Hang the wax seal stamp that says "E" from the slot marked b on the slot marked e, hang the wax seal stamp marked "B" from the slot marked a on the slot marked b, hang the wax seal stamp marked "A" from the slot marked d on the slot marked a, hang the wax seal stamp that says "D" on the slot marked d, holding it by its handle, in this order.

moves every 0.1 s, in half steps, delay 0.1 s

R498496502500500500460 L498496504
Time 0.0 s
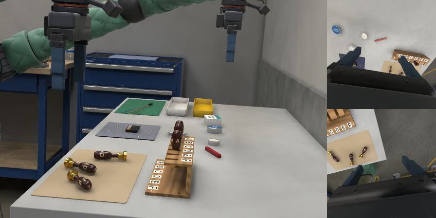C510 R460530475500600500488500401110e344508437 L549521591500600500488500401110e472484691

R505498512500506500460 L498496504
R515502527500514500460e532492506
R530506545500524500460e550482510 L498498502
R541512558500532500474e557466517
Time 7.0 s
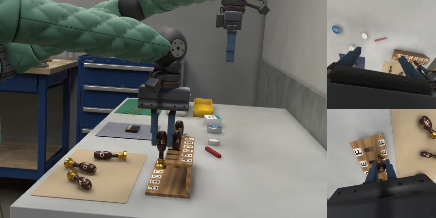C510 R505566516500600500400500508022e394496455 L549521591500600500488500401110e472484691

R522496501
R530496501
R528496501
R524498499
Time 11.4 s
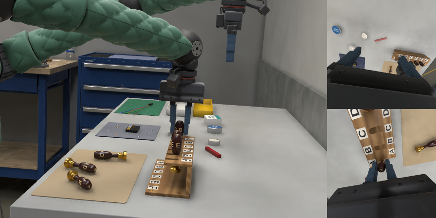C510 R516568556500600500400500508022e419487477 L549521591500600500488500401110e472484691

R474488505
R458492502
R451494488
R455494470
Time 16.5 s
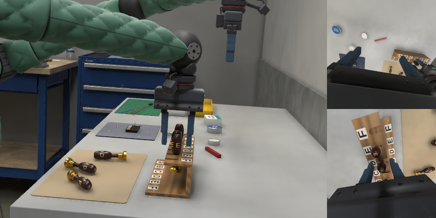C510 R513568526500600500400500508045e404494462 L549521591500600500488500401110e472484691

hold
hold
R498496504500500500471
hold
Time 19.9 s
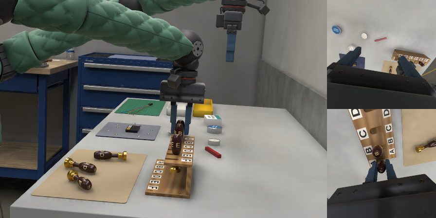C510 R516568555500600500400500508022e419488477 L549521591500600500488500401110e471484691

R498498502
Re515502513
hold
hold
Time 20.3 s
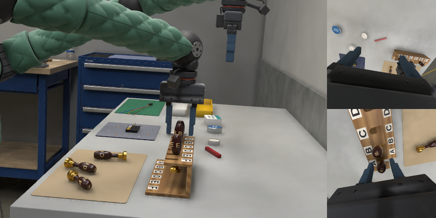C510 R516568555500600500400500508045e419488477 L549521591500600500488500401110e471484691

hold
hold
R498472502
R496446502500498500500
R486430497504490500500
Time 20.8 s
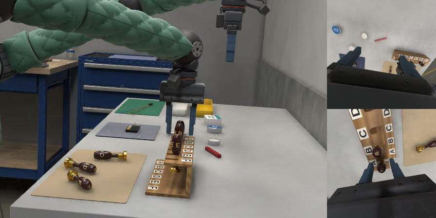C510 R516567555500600500400500508045e418487477 L549521591500600500488500401110e471484691

R472432491508482500500
R463452484512474501500e473514469
R455470482514468501500e472524463
R449486480516466503500e472534459
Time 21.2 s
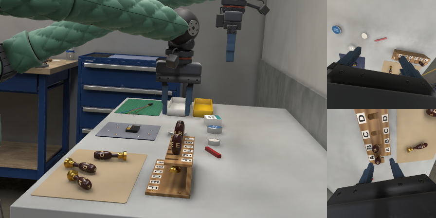C510 R511554553500600505400500496045e412486472 L549521591500600500488500401110e471484691

R441494477516464505500
R437500473516464505500
R433504473516466505500
R429510471516466507500
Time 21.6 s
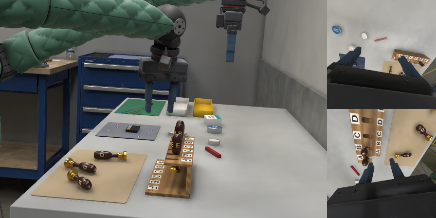C510 R500553548495599516404500471045e403493462 L549521591500600500488500401110e472484691

R427514471514464507500e464544462
R427520469514464509500e466542466
R429522471514466511500e467542468
R431528469514466511500e473544473
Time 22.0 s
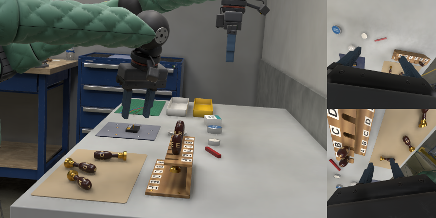C510 R486556542486596524414500448045e392501452 L549521591500600500488500401110e472484691

R431532471512464511500e477540477
R437534471511464513500
R443534475511464513500
R451538478509466514500
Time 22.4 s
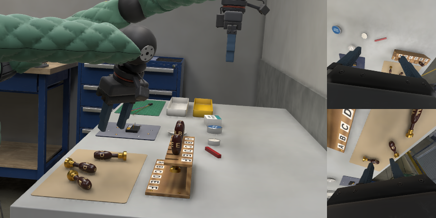C510 R472563535473592527430500429045e385509446 L549521591500600500488500401110e472484691

R459536482507468512500
R471536489506474510500
R480534493504482508500
R488524497502490504500e516508505
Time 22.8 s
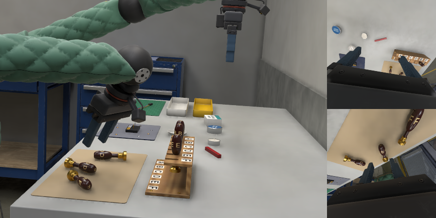C510 R464572531459588525448500415045e383516444 L549521591500600500488500401110e472484691

R494512502
hold
R498500502
hold
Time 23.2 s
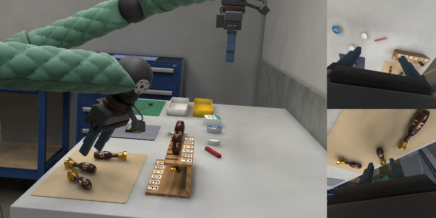C510 R463576530457587524451500413045e383517444 L549521591500600500488500401110e472484691

hold
R494518506500502500500
R488538507
R486550507
R488542507e512514503
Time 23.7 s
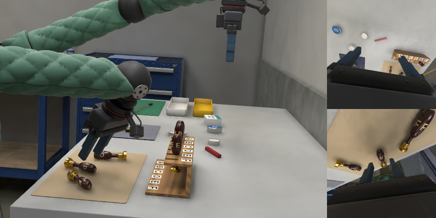C510 R462580531456587525451500413045e383518443 L549521591500600500488500401110e472484691

R490528506
R494514506500500500460
R496504504500500500460
R498500502500500500460
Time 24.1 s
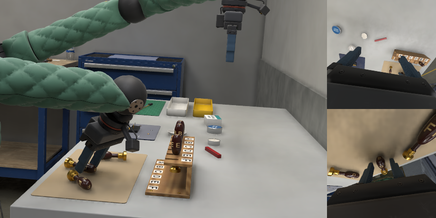C510 R460587532456587525451500413044e383520443 L549521591500600500488500401110e472484691

R498498500500500500477
hold
R498498502
hold
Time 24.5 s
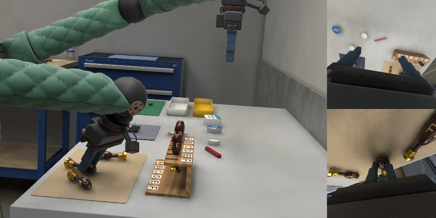C510 R460587532456586525451500413022e383521443 L549521591500600500488500401110e472484691

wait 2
R502478500496500494500
R508460500492498490500
R514456499489494479500
R518464499485490473500e502478504
